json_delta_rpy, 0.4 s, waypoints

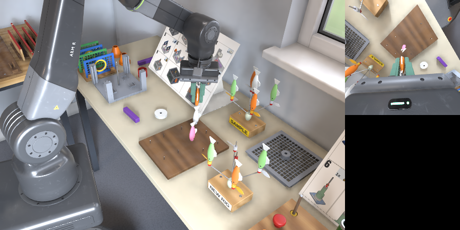R 527 85 966, 0 0 -100, -91 42 0, 13. Base. Camera 168 -626 1548, 28 72 -64, 93 -36 1

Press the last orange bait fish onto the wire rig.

{"arm": {"position": {"x": 28.2, "y": -100.1, "z": 18.8}, "rotation": {"roll": -0.3, "pitch": -0.1, "yaw": 24.8}, "grip": 0.00}, "base": {"forward": 0.0, "left": -0.1, "turn_left": 0.0}}
